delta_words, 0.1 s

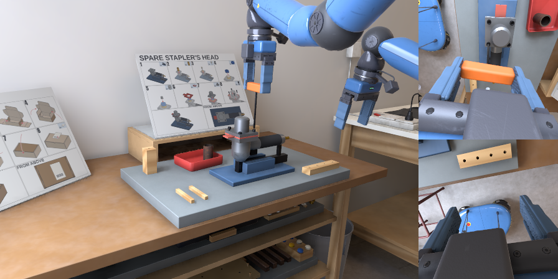R 406 216 1001, -11 98 17, 84 0 55, 94. L 133 124 1005, 0 100 0, -42 0 91, 75. Base. Camera 419, 1 27 96, 100 -2 0

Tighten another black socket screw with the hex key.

R right 0 L up 1 ccw 26 close 9 B500500500
